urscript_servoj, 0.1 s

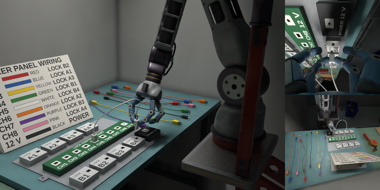R joints 9 20 143 59 33 114, 625 63 75, 5 47 -88, -100 -1 -6, 47, tips 18 -31 131, 18 32 130, -18 11 144, -18 -16 145. Torso joints 391. Base. Camera 50 986 533, 50 -81 -31, -85 -53 1
servoj([0.1655, 0.3468, 2.5040, 1.0323, 0.5768, 1.9897])
rq_move(160)
set_thumb([0.018, -0.031, 0.131])
set_index([0.018, 0.032, 0.130])
set_middle([-0.018, 0.011, 0.144])
set_ring([-0.018, -0.016, 0.145])
set_torso([0.391])
set_base([0.000, 0.000, 0.0000])

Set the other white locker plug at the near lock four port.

servoj([0.1698, 0.4086, 2.4885, 1.0276, 0.5763, 1.9997])
set_middle([-0.018, -0.001, 0.138])
set_ring([-0.018, -0.002, 0.140])
set_base([0.000, 0.000, 0.0001])
